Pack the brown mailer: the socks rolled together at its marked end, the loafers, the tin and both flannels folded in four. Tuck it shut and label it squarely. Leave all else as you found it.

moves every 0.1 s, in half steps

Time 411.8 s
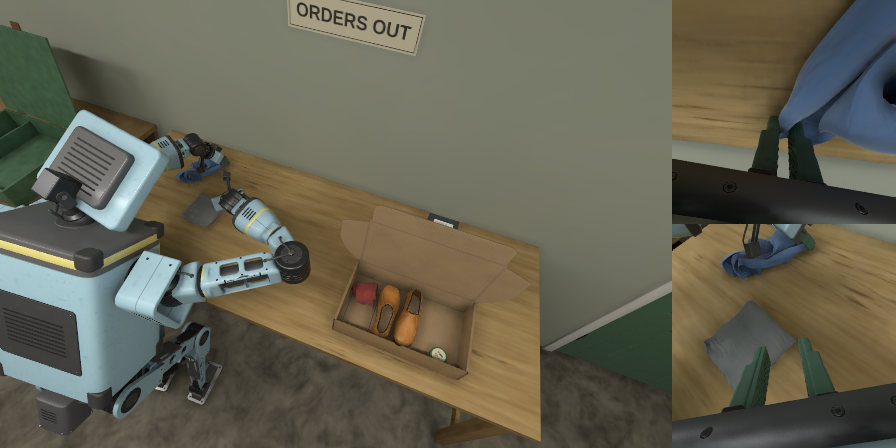C552 R407738460460564565586500552030e482699368 L387764538532582547418500557003e319712455

hold
hold
L498508499499500502500
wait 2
L495496497
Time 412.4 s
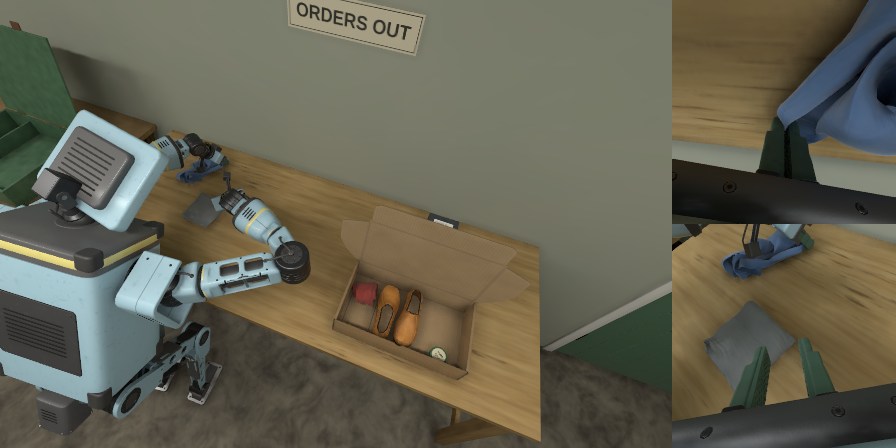C552 R407738460460564565586500552030e482699367 L387764538532582546418500557003e319712455

L493480493
L488458489e449468528
L487446484
L485444480
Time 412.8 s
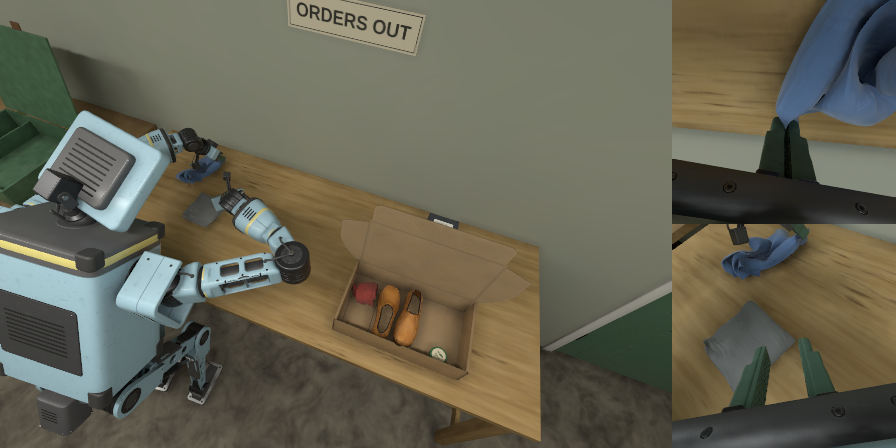C552 R407738460460564565586500552030e482699368 L385755535532583546418500557003e309707460

L485444480501498498500
L484446482504498498500
L482448480502498497500
R500500500 L482446480502498497500
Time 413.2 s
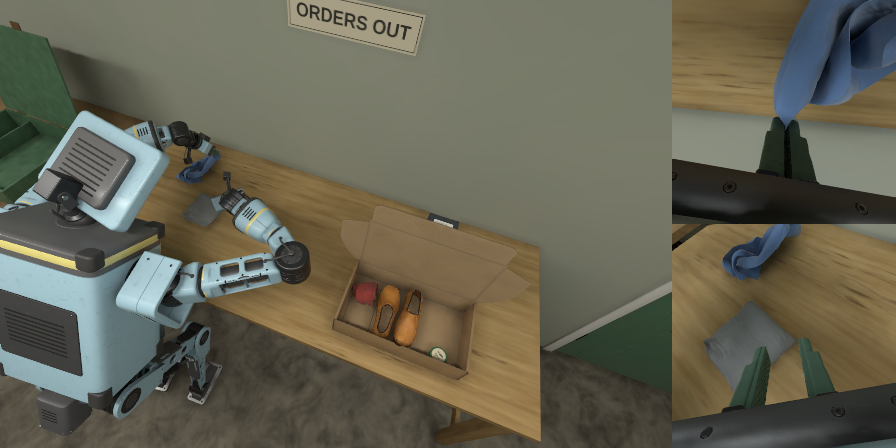C552 R407738460460564565586500552030e482699367 L381743531533581549417500556003e299699464

L482446480504498498500e461462505
L483448479504498498500
L481448478
L480450477501498498500
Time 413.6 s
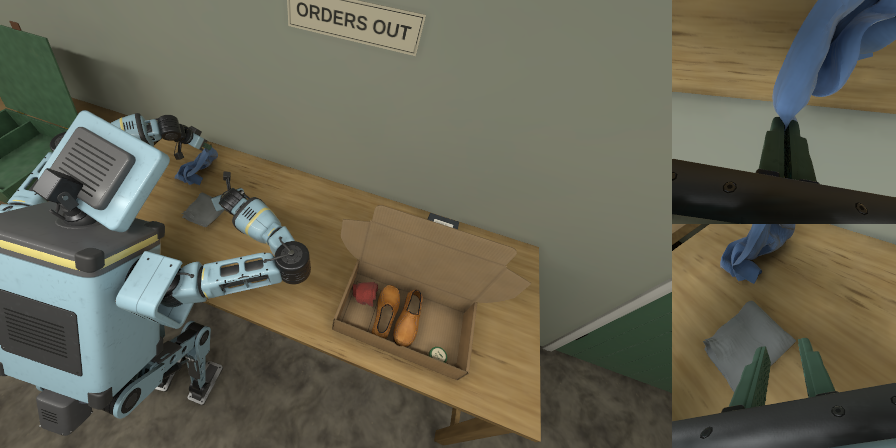C552 R407738460460564565586500552030e482699367 L377733526533579551416500555003e290692464

L480448477
L480450477
L478450475
L478450475
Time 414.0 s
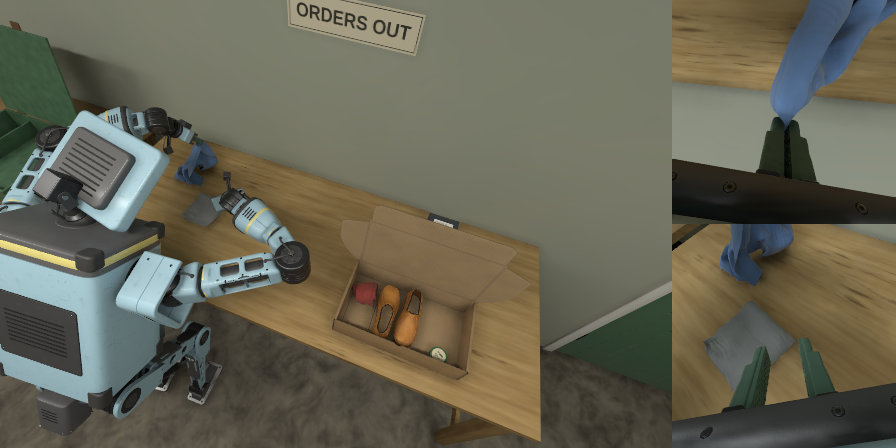C552 R407738460460564565586500552030e482699367 L372720520533579552416500554003e283686464

L478452475e476466493
L479456478
L483462479
L487470484
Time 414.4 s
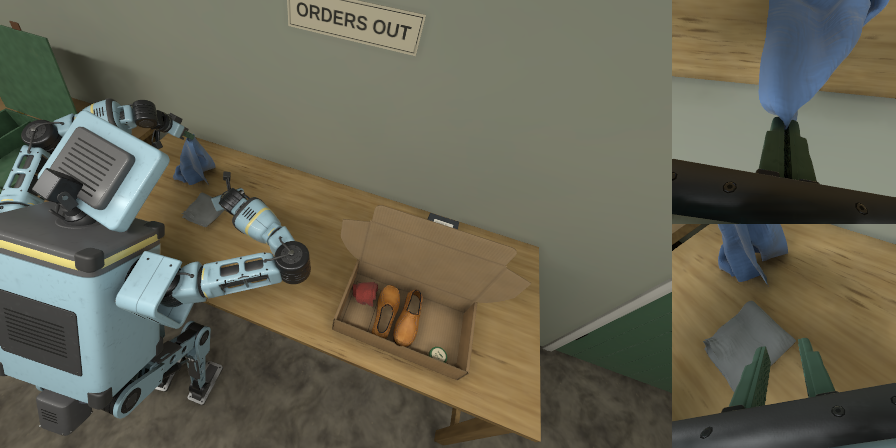C552 R407738460460564565586500552030e482699367 L368710515533579552416500554003e278680463

L491478489
L496488495
hold
hold
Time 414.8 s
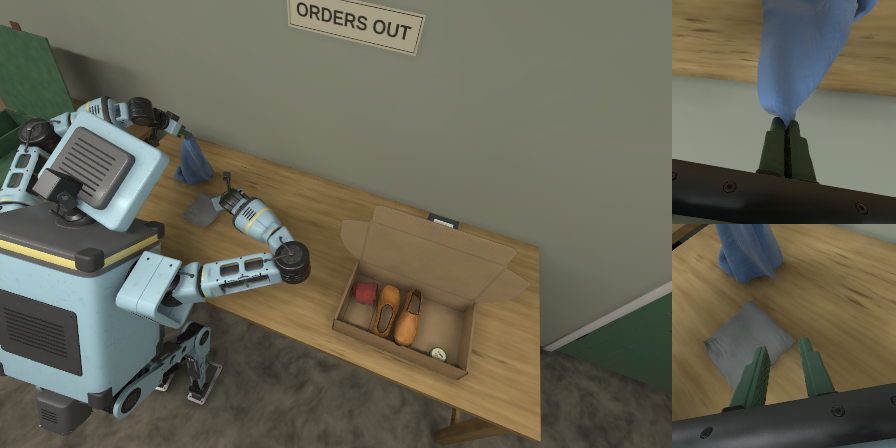C552 R407738460460564565586500552030e482699367 L367708514533579551416500554003e277678462

hold
hold
hold
hold
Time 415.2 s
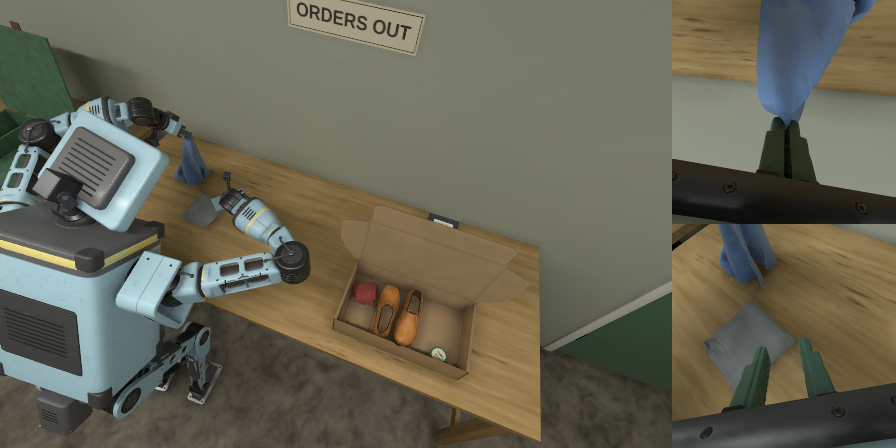C552 R407738460460564565586500552030e482699367 L367708514533579551416500554003e277678462

hold
hold
hold
hold
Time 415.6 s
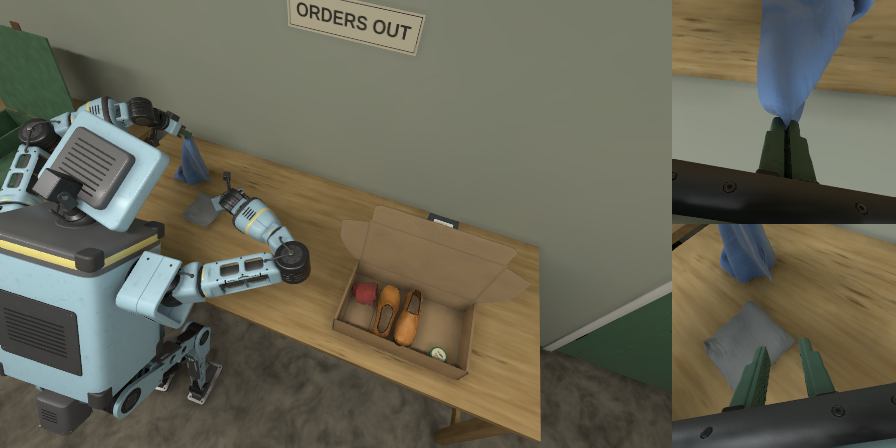C552 R407738460460564565586500552030e482699367 L367708514533579551416500554003e277678462

hold
hold
hold
hold
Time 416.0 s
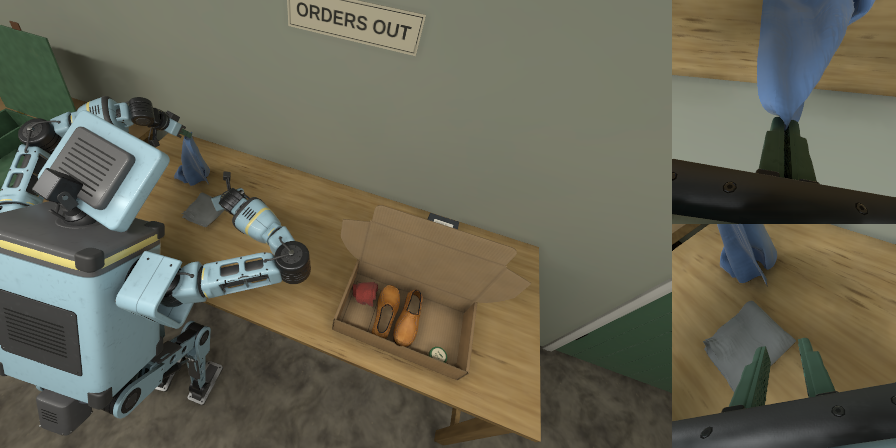C552 R407738460460564565586500552030e482699367 L367708514533579551416500554003e277678462

hold
hold
hold
hold
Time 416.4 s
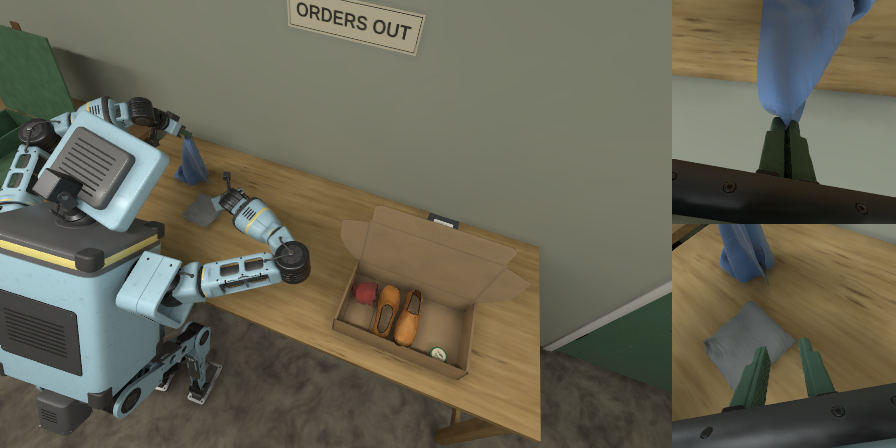C552 R407738460460564565586500552030e482699367 L367708514533579551416500554003e277678462

hold
hold
hold
hold
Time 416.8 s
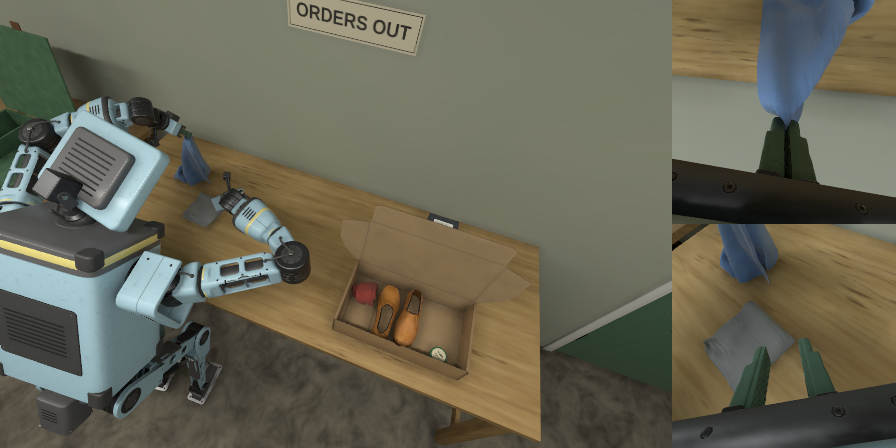C552 R407738460460564565586500552030e482699367 L367708514533579551416500554003e277678462

hold
hold
hold
hold
